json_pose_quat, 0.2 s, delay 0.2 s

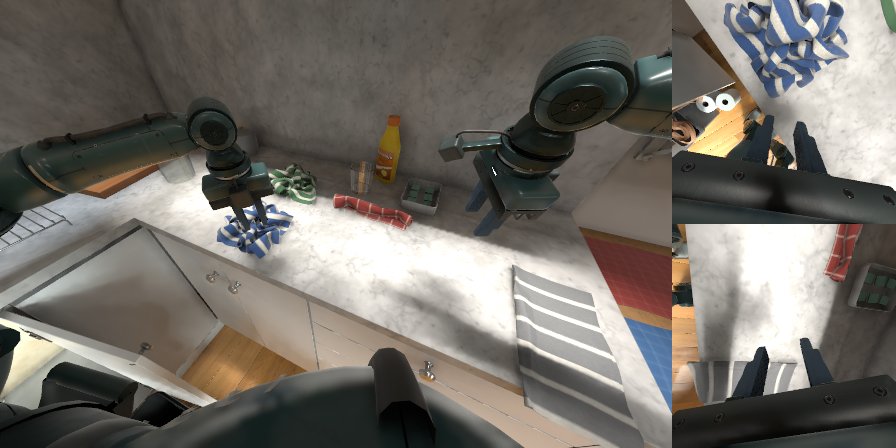R 443 -158 1114, 26 -4 -96, 95 17 25, 40. L 430 264 1039, 10 -1 -100, 56 -83 7, 26. Base. Head 12 42. Camera 111 17 1359, 73 15 -67, 21 -98 0
{"right": {"position": [0.443, -0.158, 1.114], "rotation": [0.115, 0.641, 0.756, 0.071], "gripper": 0.040}, "left": {"position": [0.430, 0.264, 1.039], "rotation": [0.021, 0.955, 0.292, 0.045], "gripper": 0.026}, "base": [0.000, 0.000, 0.000], "head": [0.209, 0.733]}

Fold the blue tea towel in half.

{"left": {"position": [0.435, 0.270, 1.017], "rotation": [0.015, 0.912, 0.409, 0.032]}, "head": [0.211, 0.733]}
